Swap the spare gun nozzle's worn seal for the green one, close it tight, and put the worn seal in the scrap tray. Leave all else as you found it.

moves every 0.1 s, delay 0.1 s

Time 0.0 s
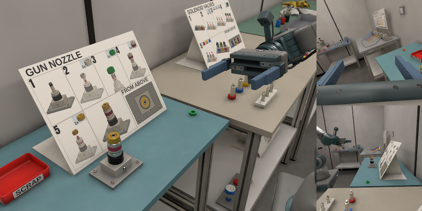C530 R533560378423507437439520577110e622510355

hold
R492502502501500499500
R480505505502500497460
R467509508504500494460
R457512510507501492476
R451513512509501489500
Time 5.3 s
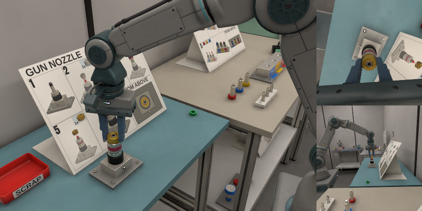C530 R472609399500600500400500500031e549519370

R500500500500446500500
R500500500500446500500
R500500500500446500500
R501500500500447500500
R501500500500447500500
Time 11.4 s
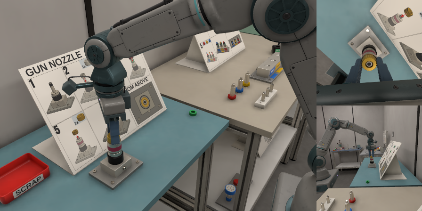C530 R472609398500600500470500595031e547520362

R500500501500496500500
R500500501500477500500
R500500501500456500500
R500499501500447500500
R500500501500445500500
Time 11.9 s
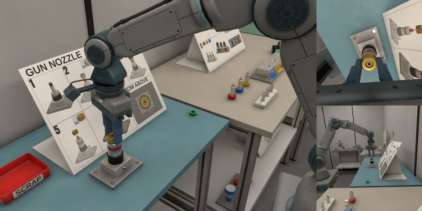C530 R472609398500600500425500566031e548519366

R500500501500445500500
R500500500500445501500
R500500500501445501500
R500500500501445501500
R500500501500445501500
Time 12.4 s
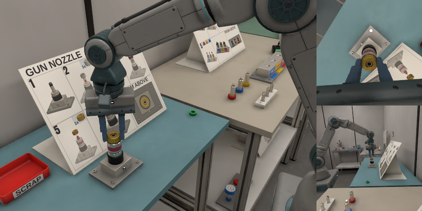C530 R472609399500600500409500458031e550519371

R500500501500445500500
R500500501500445500500
R500500500500445501500
R500500500500445501500
R500500500500445500500
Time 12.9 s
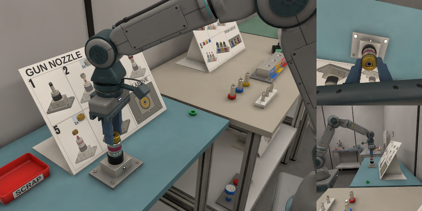C530 R472609399500600500491500400031e551519376

R500500500500445500500
R501500501500445500500
R501500501501446501500
R501500501501446501500
R501500500501445500500
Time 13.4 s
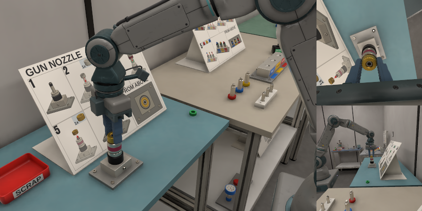C530 R472609399500600500581500441031e553519381

R501500500501445500500
R501500500500445500500
R501500500500445501500
R501500500500445501500
R501500500500445501500
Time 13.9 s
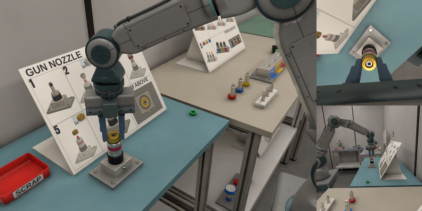C530 R472609399500600500595500531031e554520387

R501500500500445501500
R501500500500449501500
R501500500500468501500
R501500500500489500500
hold
